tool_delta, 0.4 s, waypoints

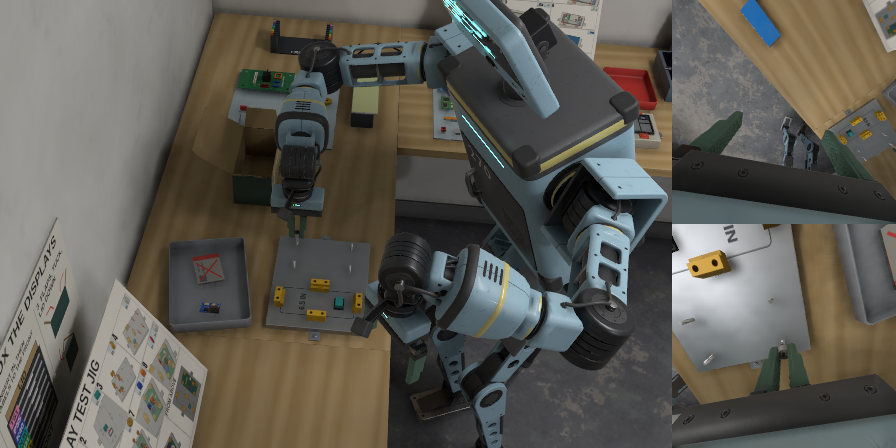R -23 1370 1331, 0 100 0, -100 0 7, 12. L 144 1124 831, 0 100 0, -53 0 85, 110. Base. Camera 1430, 3 71 70, 100 -5 0

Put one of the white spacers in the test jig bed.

R500498507500501500488 L500500500501500501500 B500500500
